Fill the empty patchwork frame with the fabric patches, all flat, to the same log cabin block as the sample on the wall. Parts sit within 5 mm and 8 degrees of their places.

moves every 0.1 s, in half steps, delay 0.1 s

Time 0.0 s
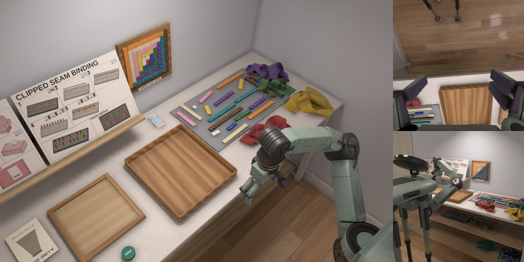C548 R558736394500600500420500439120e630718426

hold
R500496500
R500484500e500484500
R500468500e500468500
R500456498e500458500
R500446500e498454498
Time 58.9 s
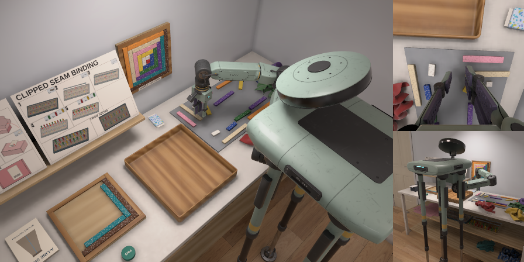C548 R513776530500600500429500571029e602725527

R560500588
R559500592
R559500592502500498500
R559504590
R561508590
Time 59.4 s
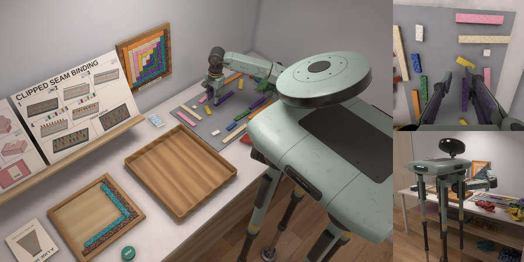C548 R529776554500600499429500570029e612728523

R554520585502498500500
R552538582
R545548569
R532546552
R520536533
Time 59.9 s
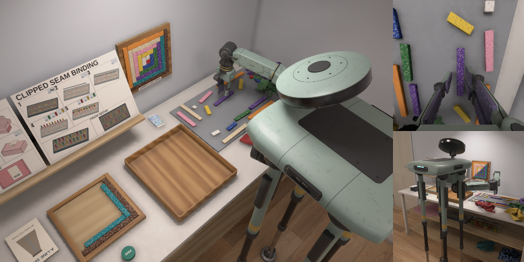C548 R543785576499600499428500570029e616733522

R509520516
R503510507
hold
hold
hold
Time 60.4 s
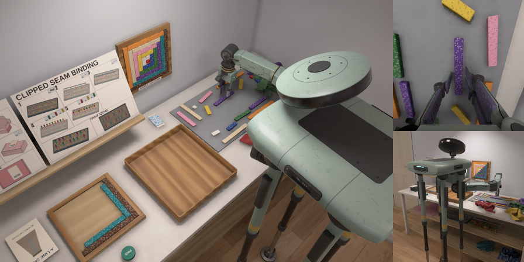C548 R545789579500600500428500570029e616736522

R498518500
R496536497
R496536497
R498522498
R500512500
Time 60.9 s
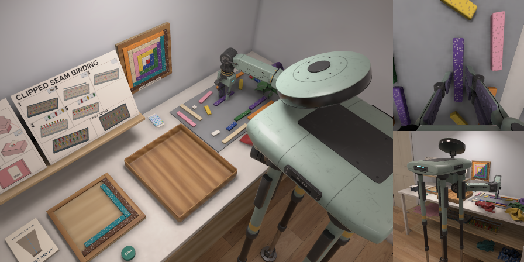C548 R545795579500600500428500570029e616738523

hold
hold
R498500500500500500482
hold
R500500500
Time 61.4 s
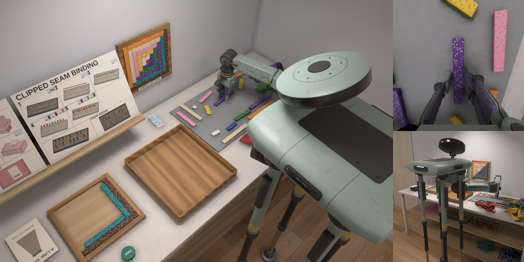C548 R544796579500600500428500570026e616739523

hold
hold
hold
hold
hold
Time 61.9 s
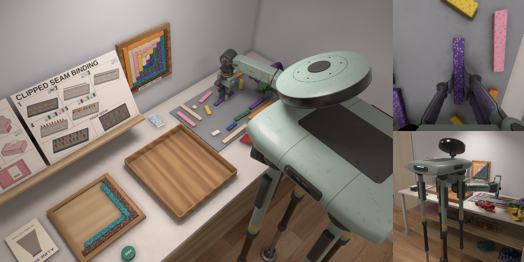C548 R545796579500600500428500570021e616739523

hold
hold
R500478500
R498456498500498500500
R489444485500494500500
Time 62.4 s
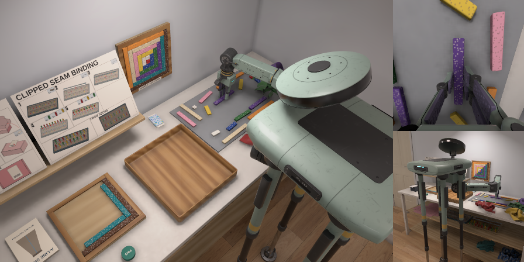C548 R544793579500600500428499570020e616738523

R476444468500488500500
R463440453500484498500
R452436437498480500500
R442448427498478500500
R438470422498478500500
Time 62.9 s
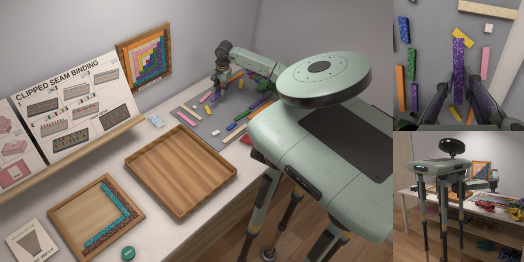C548 R536777567500600501419499559020e614730523

R432488414498478500500e471496512
R432496414498480500500e469502514
R432500413498478500500
R432500414500478502500
R432500414500478502500
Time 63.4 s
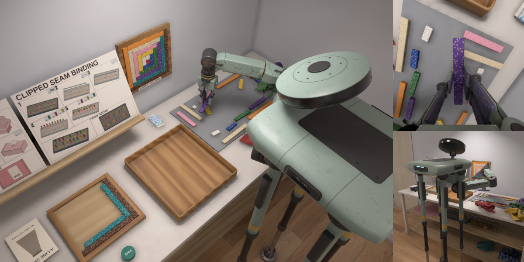C548 R518774544501600500409500541020e606727526

R432500413498478500500
R432500413498478500500
R434500415500480502500
R430500412500478502500
R430500412500478500500
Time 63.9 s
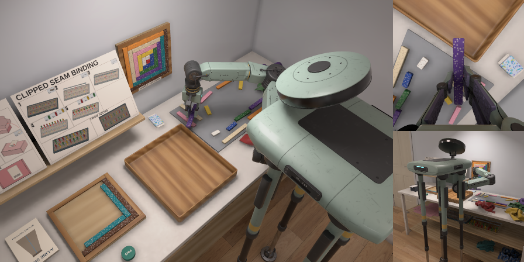C548 R499774520500600500402500522020e590725529

R432502414498478500500
R434500415498478502500
R433500417500480502500
R432500414500480500500
R432500414500478500500
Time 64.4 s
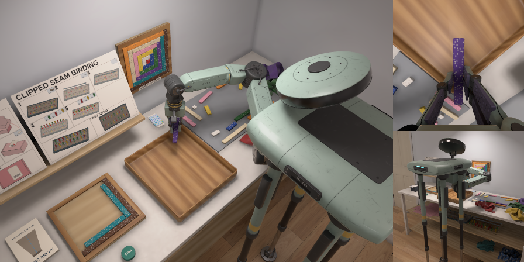C548 R481774497500600500400500502020e567723530

R432500414500478502500
R434500415500478502500
R432500413500478502500
R432498413500478502500
R432498413500478502500
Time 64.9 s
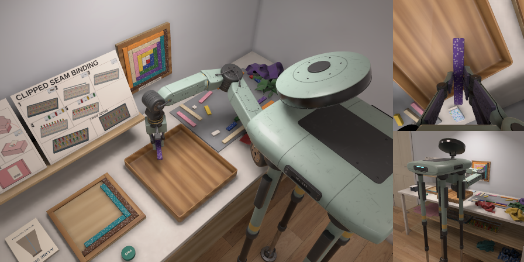C548 R462774473500600500402500481020e540721523

R432500414500478502500
R430500414500478502500
R432500414500478500500
R434500415500480500500
R432500414500480502500
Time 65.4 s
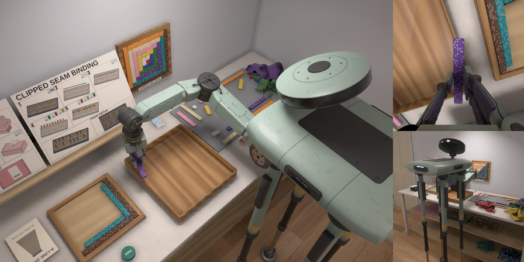C548 R444774450501600500408501461020e516721508

R432502414500478502500
R432508413500478502500
R435516417500478502500
R438536422500478502500
R443554431500478502500
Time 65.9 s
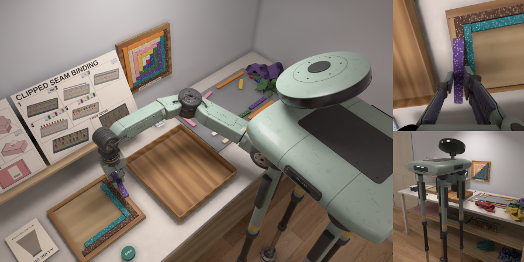C548 R426776427501600500417501444020e497724485

R456558448500480502500
R469550463499484504500
R483532482499490504500
R493516494
R496506499
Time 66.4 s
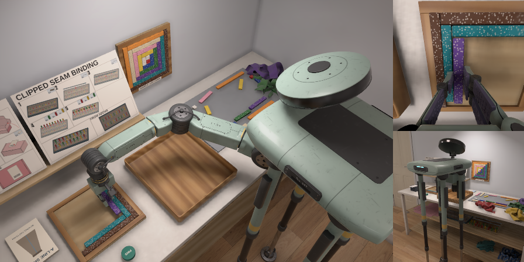C548 R417788416500600500426500433020e489731471

hold
hold
R502500500
hold
hold
R500506500502500500500
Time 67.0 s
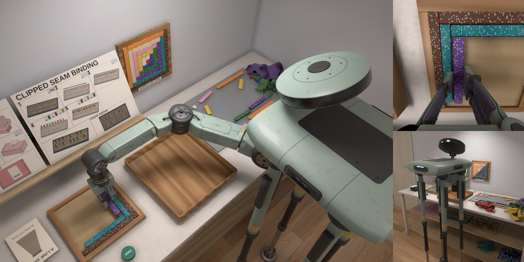C548 R417789415500600500426500433020e489731471

R502512498
R504514499502498500500
R504514501
R506510501
R508506500
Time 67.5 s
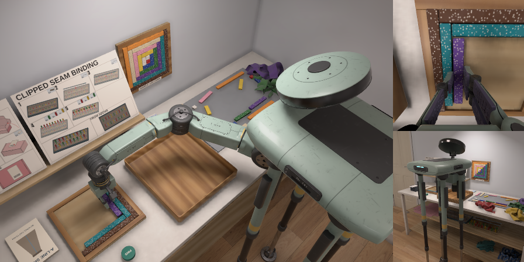C548 R418792415499600501427500432020e489732471

R506502499
hold
hold
R500500500500500500510
R500500500500500500508
hold
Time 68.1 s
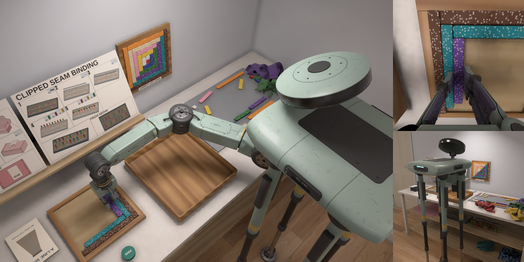C548 R419792415499600501427500432021e489733472

hold
R500498500
R500484500
R504468503
R518458514500506500500
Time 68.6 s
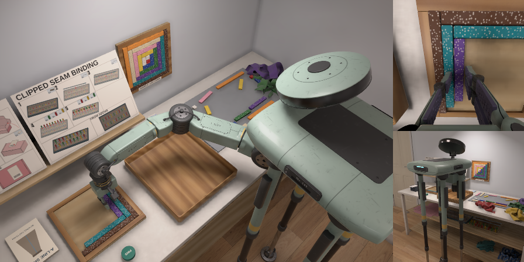C548 R419791415499600501427500432028e489732472

R533454529500512500500
R550450545500516500500
R564448558500518500500
R572464566500520500500
R577480571500520498500
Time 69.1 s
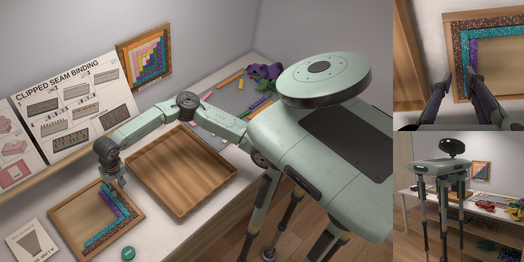C548 R429779424498600501420500440028e497724485

R581494574498520498500
R581498574498520498500
R583500574500522498500
R583500574500522498500e578502569
R579500571498520498500
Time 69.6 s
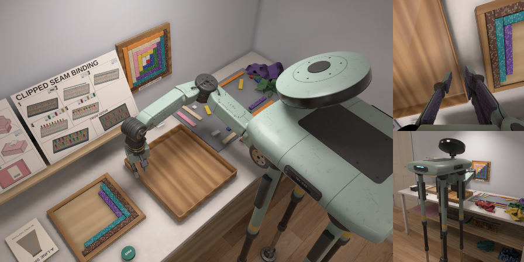C548 R451776444498600501410499457028e516721507

R581502574499520496500
R579500571501520496500
R583502574500522498500
R583500574500520498500
R579500573500520498500
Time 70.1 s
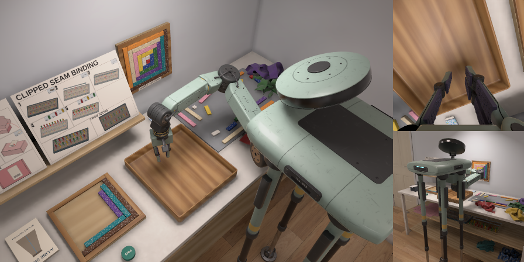C548 R472776464499600501403499475028e540721523

R579500571500520498500
R581502572498520498500
R581500574498520498500
R579500573500520498500
R581500574500520498500
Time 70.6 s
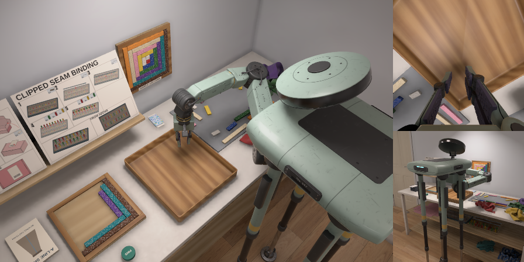C548 R494776483499600501400499493028e571724530

R581500574500522498500
R581500574500522498500
R581500572500520500500
R581500574500520500500
R579500573500520498500e598496459
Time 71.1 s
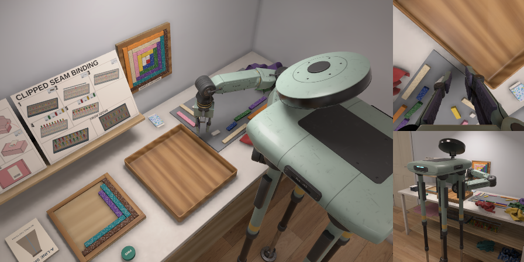C548 R516776503499600501401499513028e602728527

R581502574500520498500e596480448
R583500574500520498500e586488448
R579500571500520498500
R581500574500520498500
R579500571500520500500
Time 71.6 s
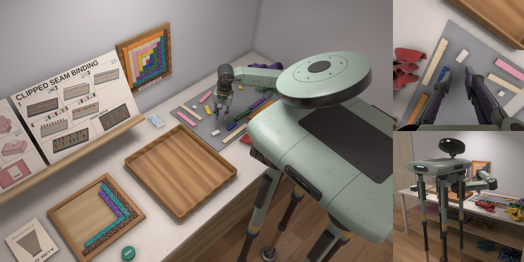C548 R538776523500600500405500531028e627728514

R577500571500520500500e548490455
R579500573500520498500e540472455
R579500571502520498500e533478460
R579500571502520500500e527496469
R581500574502520500500e521508478
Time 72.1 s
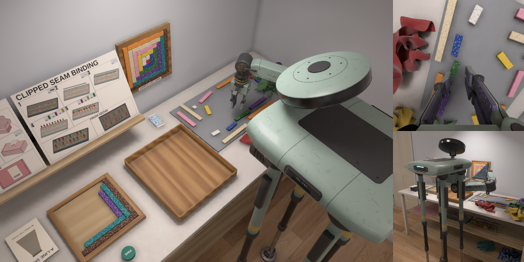C548 R559776542500600500412500548028e639727503

R579504571500520498500e515508485
R576512569500520498500
R576530569500522498500
R569546563502520500500
R552548547502516500500
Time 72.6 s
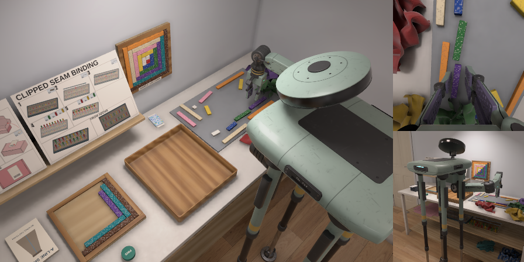C548 R581779562500600499424501564028e644730499

R536542534502514498500
R520530521502510498500
R508516510
hold
hold
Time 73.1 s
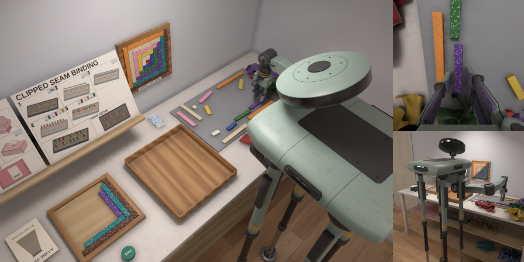C548 R590789570500600500431500572028e644734499

hold
hold
R500518500
R500536500
R500536498
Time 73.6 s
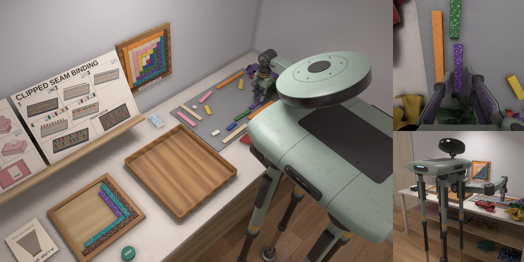C548 R590790570500600500431500572028e645735498

R500522500
R500510500
hold
R500502500
R500500500500502500482
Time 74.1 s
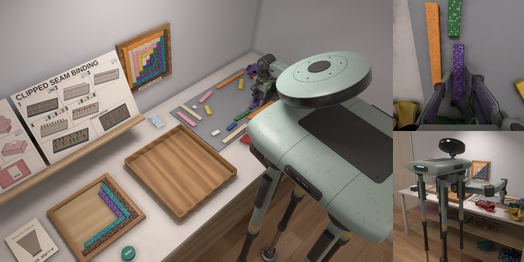C548 R590795570500600500431500572028e645738498

hold
hold
hold
hold
hold
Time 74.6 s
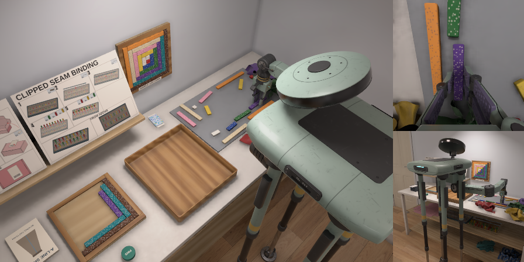C548 R590796570500600500432500573021e645738498

hold
hold
hold
hold
R500480500
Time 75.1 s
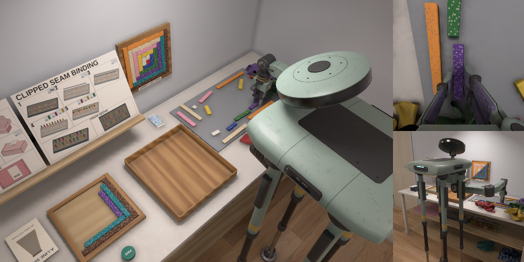C548 R590795570500600500431500573020e645738498

R496458497
R486446487
R472444476
R455440462
R441436451
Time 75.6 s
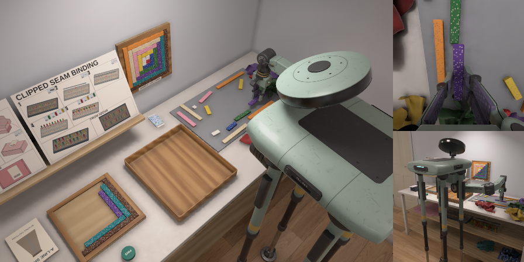C548 R587785567500600501432500573020e645732498

R431450441
R423470435
R420488432
R417496428
R417500428
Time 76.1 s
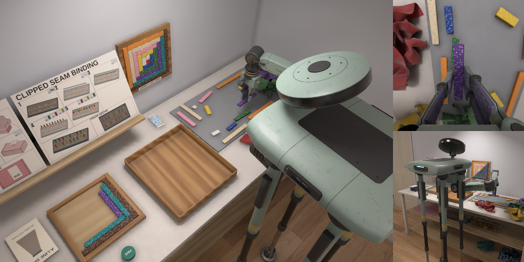C548 R568774552500600501431500573020e641725500

R415500427
R417500428
R419500426
R419500426
R417500426
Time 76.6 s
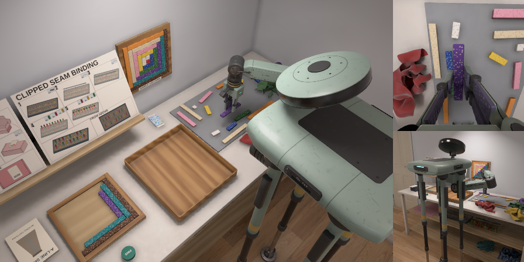C548 R546774532500600501432500573020e633720507

R419502428
R419500426
R421500427
R420500424
R421500427e408496538
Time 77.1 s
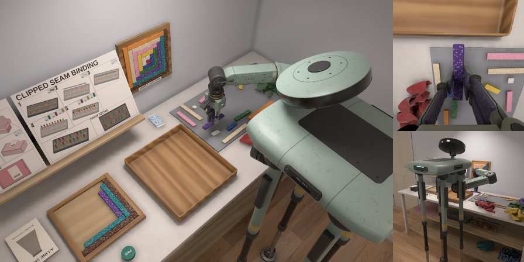C548 R524774512501600501431500573020e614714518

R423500427e402514541
R424500425
R422500425e392492521
R422500423e384510519
R422500423e381514512
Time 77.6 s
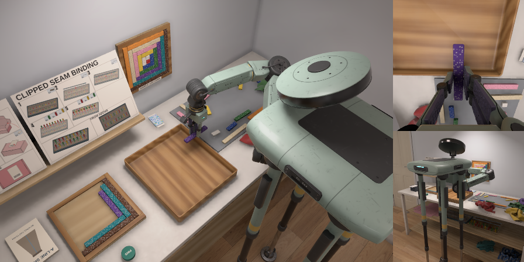C548 R503774491500600501432500573020e586712526

R424500423
R424500421e386492487
R422500421e382518486
R424500423e386522479
R426500422e394506468
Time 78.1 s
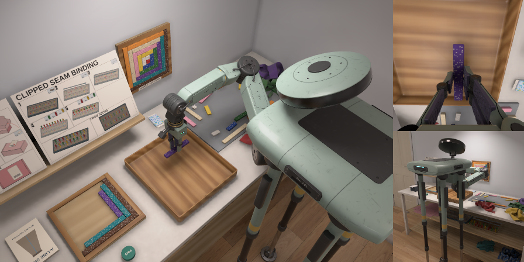C548 R482774470501600501431500573020e554714525

R427498420
R427500420
R427502420
R425500417498502502500
R427498420
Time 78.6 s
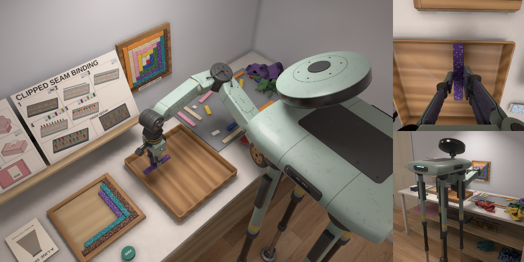C548 R463774448501600500432500573020e526714513

R431498420500500502500
R431500420
R429500418
R429500420
R429500420
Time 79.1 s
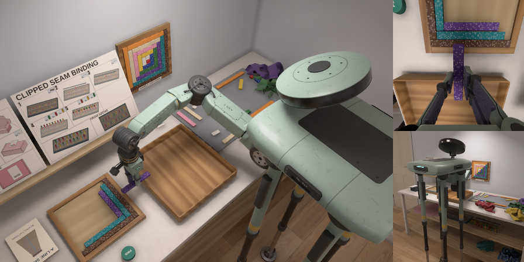C548 R443774426501600500432501573020e504715492

R431502418
R431508416
R433516419
R436536425
R442554433
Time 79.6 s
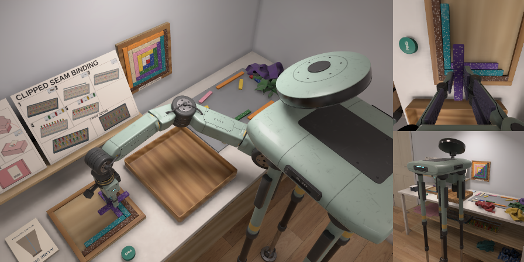C548 R425776403501600500432501573020e490719466

R455556450
R468550465
R481532482
R489516494
hold
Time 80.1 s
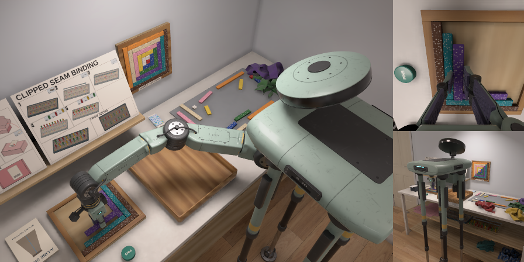C548 R415788390501600500432500573020e485728447

hold
R500500500
R500500500
R500502500
R500506500
R500512500500502500500
R500516500
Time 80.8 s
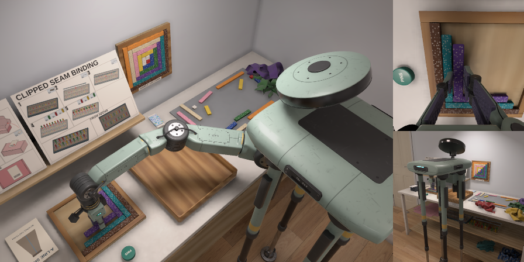C548 R414789390500600500432500573020e485729447

R502514500
R506508499
R508504500
R506502499
hold
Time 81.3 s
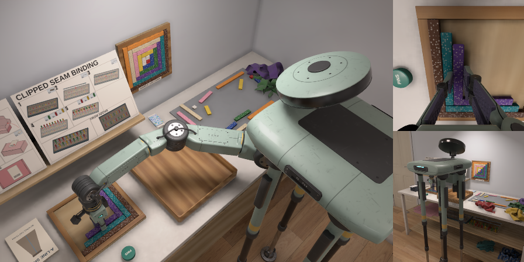C548 R415792390500600500433500574020e485730448

hold
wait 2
R500500500500500500510
R500500500500500500508
hold
hold
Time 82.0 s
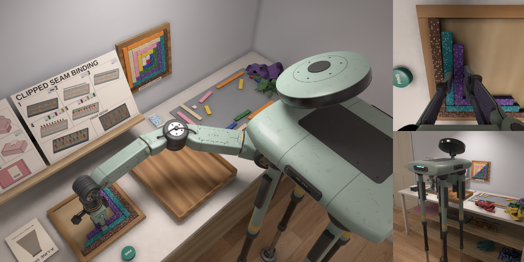C548 R416792390500600500433500574026e485730449

R500498500
R500484500
R504470503
R515458517
R527452536
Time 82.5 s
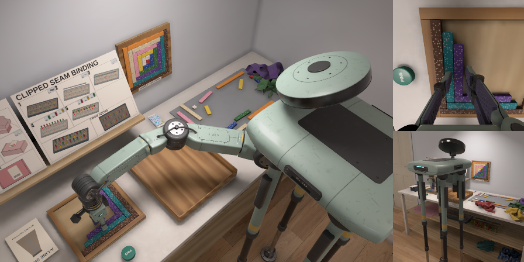C548 R416789390500600500433500574029e485729449

R541448558
R555448571
R563464578
R568482586500502498500
R572496588
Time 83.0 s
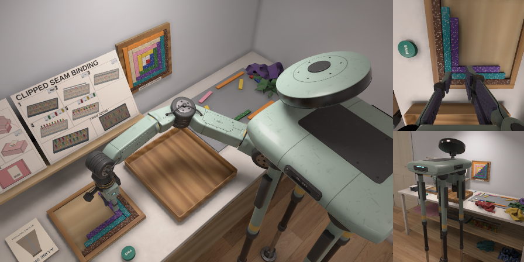C548 R428777406499600500433499574029e492719471

R574500589
R574500587
R574500587
R576500587
R574500585500502498500
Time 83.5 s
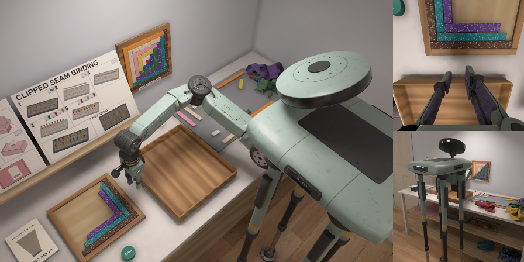C548 R448776429499600500433499574029e508715497

R574500585
R576502585
R576500585
R575500583498502498500
R577500583
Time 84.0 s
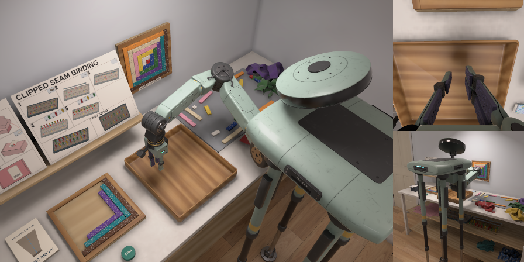C548 R468776452499600500434499575029e532713516

R577502581
R579502582e611518537
R579500582e614520530
R578500579500502498500e612518519
R580500580e618520512
